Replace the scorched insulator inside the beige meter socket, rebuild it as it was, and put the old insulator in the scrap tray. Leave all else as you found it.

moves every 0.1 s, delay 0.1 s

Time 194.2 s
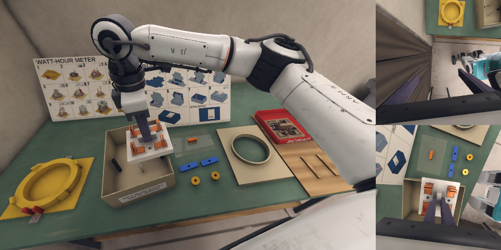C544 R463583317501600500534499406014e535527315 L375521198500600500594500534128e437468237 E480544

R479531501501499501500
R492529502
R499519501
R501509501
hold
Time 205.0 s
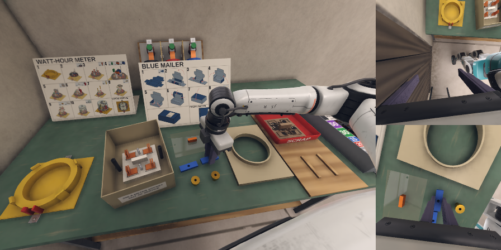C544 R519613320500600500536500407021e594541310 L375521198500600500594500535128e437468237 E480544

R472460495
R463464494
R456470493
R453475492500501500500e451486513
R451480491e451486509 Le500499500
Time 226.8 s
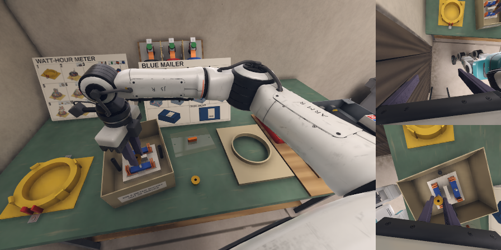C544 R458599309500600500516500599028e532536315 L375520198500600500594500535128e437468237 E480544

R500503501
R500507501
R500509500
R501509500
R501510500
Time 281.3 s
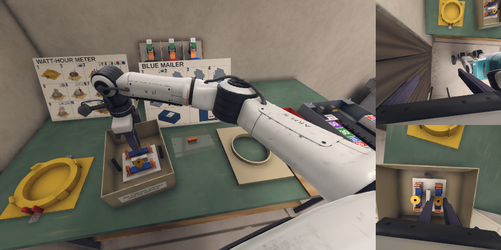C544 R451606326500600500460500592030e525543311 L375521198500600500594500535128e437468237 E480544

R501500501500441500500
R500500500500440500500
R500500499500441500500
R499500499500441500500
R500500500500441500500
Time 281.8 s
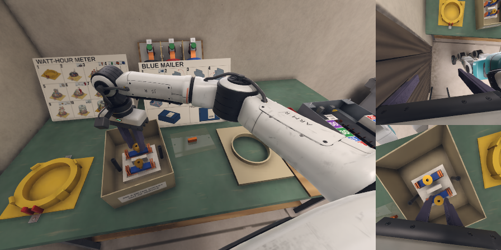C544 R452606326500600500400500504036e525541311 L375521198500600500594500535128e437468237 E480544

R500500500500441500500
R500500500500441500500
R500500500500441500500
R500500500499441500500
R500500500499441500500
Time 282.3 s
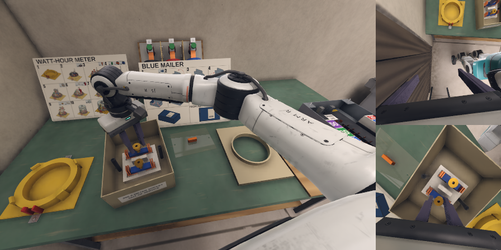C544 R452606326500600500453500412036e525540312 L375521198500600500594500535128e437468237 E480544

R500500500500441500500
R500500500500441500500
R500500500500441500500
R500500500500441500500
R500500500499441500500
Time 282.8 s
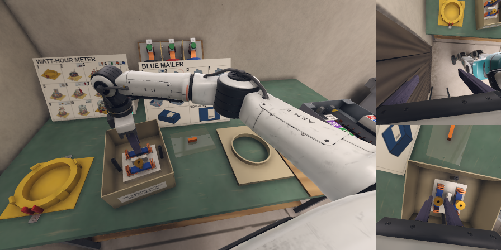C544 R452606326500600500559500419036e525539312 L375521198500600500594500535128e437468237 E480544

R500500500499441500500
R500500500500441500500
R500500500500441500500
R500500500500441500500
R500500500500441500500
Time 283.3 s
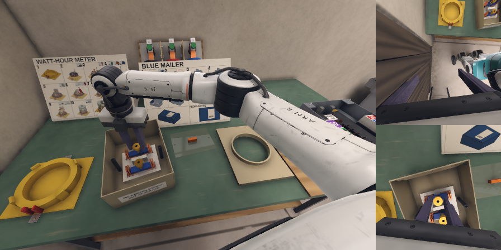C544 R452606326500600500598500518036e525538312 L375521198500600500594500535128e437468237 E480544

R500500500500441500500
R500500500500445500500
R500500500500466500500
hold
hold
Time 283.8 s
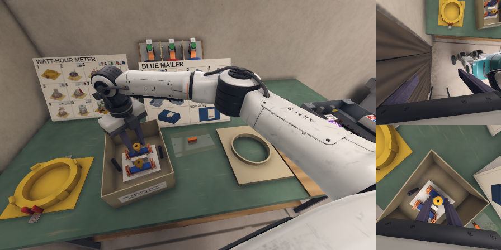C544 R452606326500600500560500580036e525538312 L375521198500600500594500535128e437468237 E480544

R500500500500500500500
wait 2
R500500500500507500464
R500500500500518500500e500503500
R500500500500535500500
R500500500500550500500
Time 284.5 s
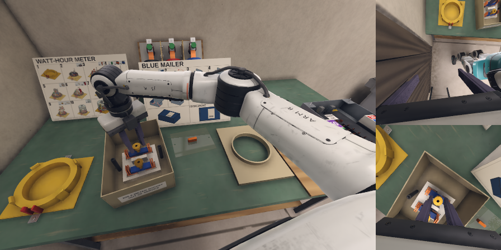C544 R451605326500600500580500560027e525538312 L375520198500600500594500535128e437468237 E480544

R501499501500557500500
R501499501500559500500
R501499501500559500500
R501499501500559500500
R501499501500559499500
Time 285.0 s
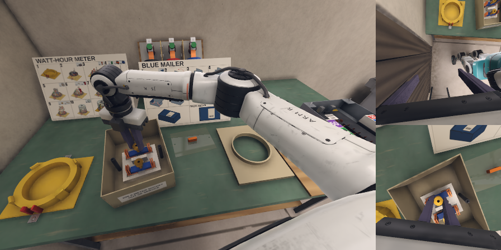C544 R451605326500600500590500456027e525538312 L375520198500600500594500535128e437468237 E480544

R501500501500560499500
R501500501500560500500
R501500501500559500500e501505500
R501500501500559499500
R502500501500559499500
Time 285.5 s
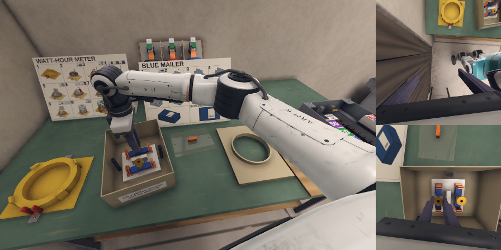C544 R451606326500600500499500400027e525540311 L375520198500600500594500535128e437468237 E480544

R502500501500559500500
R502500501500559500500
R501500501500559500500
R501500501500559499500
R501500500500559499500
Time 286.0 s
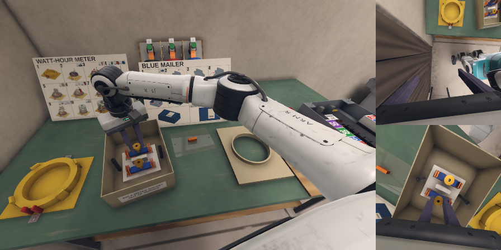C544 R451606326500600500410500457027e525541311 L375521198500600500594500535128e437468237 E480544

R501500500500559499500
R501500500500559499500
R501500500500559499500
R501500500500559499500
R501500500500559499500
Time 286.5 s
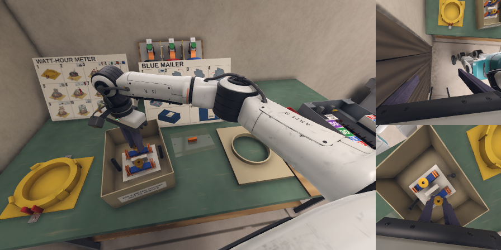C544 R451606326500600500422500562027e525542311 L375520198500600500594500535128e437468237 E480544

R501500501500559499500
R501500501500555499500
R501500501500535499500
hold
R501500501500502500500
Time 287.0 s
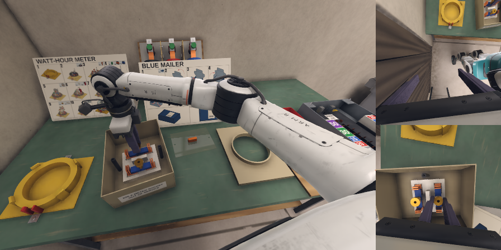C544 R451606326500600500486500599027e525543311 L375521198500600500594500535128e437468237 E480544

hold
hold
R500500500
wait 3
R501500501500492500510
R501500501500482500509
R501500501500466500500
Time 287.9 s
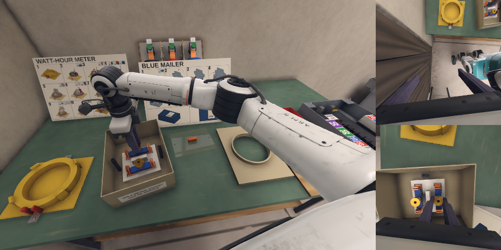C544 R451606326500600500478500598027e525543311 L375521198500600500594500535128e437468237 E480544

R501500501500451500500
R501500501500444500500
R500500500500443500500
R499500499500443500500
R499499499500443500500
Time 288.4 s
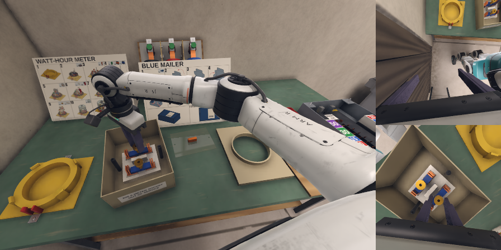C544 R452606326500600500408500540036e525541311 L375520198500600500594500535128e437468237 E480544

R500499500500443500500
R500500500500443500500
R500500500500443500500
R500500500499443500500
R500500500499443500500
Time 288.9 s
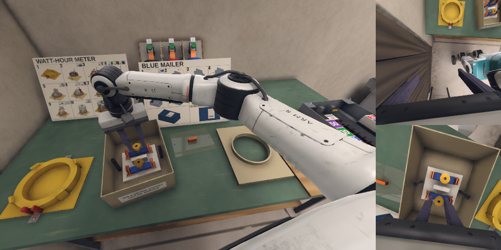C544 R452606326500600500422500437036e525540312 L375520198500600500594500535128e437468237 E480544

R500500500500443500500
R500500500500443500500
R500500500500443500500
R500500500500443500500
R500500500500443500500
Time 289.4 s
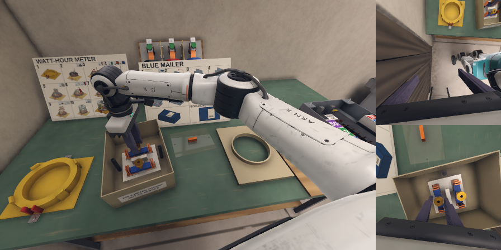C544 R452606326501600500519500402036e525539312 L375520198500600500594500535128e437468237 E480544

R500500500499443500500
R500500500499443500500
R500500500500443500500
R500500500500443500500
R500500500500444500500
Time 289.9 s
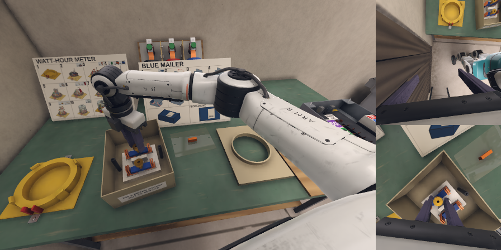C544 R452606326500600500596500471036e525538312 L375520198500600500594500535128e437468237 E480544

R500500500500444500500
R500500500500443500500
R500500500499443500500
R500500500499443500500
R500500500500447500500
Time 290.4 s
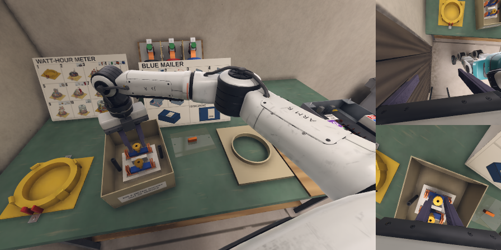C544 R452606326500600499571500570036e525538312 L375520198500600500594500535128e437468237 E480544

R500500500500467500500
R500500500500488500500
hold
hold
R500500500500508500464
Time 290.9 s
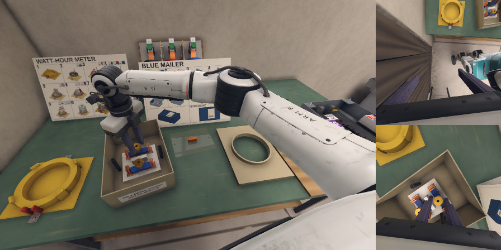C544 R452606326500600500537500593036e525538312 L375520198500600500594500535128e437468237 E480544

R500500500500518500500
R500500500500533500500
R500500500500546500500
R501500501501553500500
R501500501500552499500
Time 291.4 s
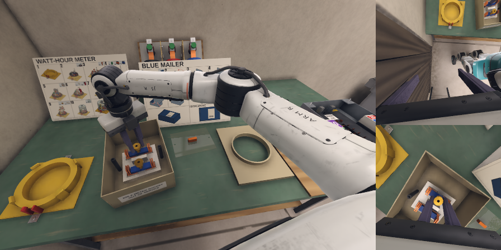C544 R451606326500600500582500558028e525538312 L375521198500600500594500535128e437468237 E480544

R501500501500539499500
R501500501500525499500
R501500501500519499500
R501500501501518499500
R501500501501518499500
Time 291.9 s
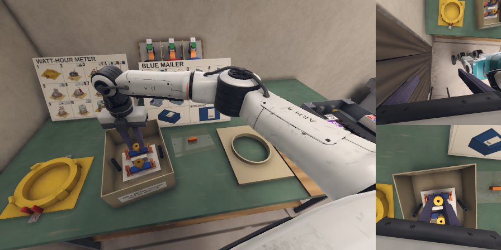C544 R451606326500600499600500502028e525538312 L375521198500600500594500535128e437468237 E480544

R501500501500520499500
R501500501500533500500e500505500
R501500501500547499500
R501500501500553499500
R501500501500554499500
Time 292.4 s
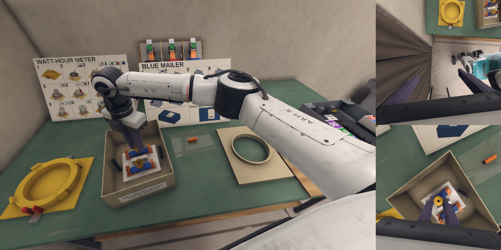C544 R451606326500600500581500442028e525540312 L375521198500600500594500535128e437468237 E480544

R501500501500554499500
R502500501500554499500
R502500501500554500500
R502500501500554500500
R502500501500554499500
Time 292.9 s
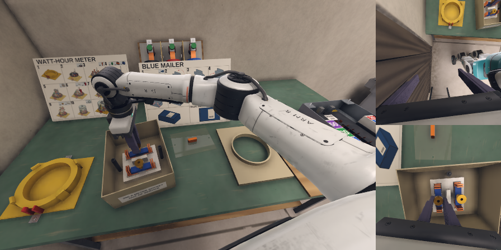C544 R451606326500600500493500400028e526540312 L375521198500600500594500534128e437468237 E480544

R502500501500553499500
R501500501500548499500
R502500501500540499500
R501499501500528500500
R501499501500518500500
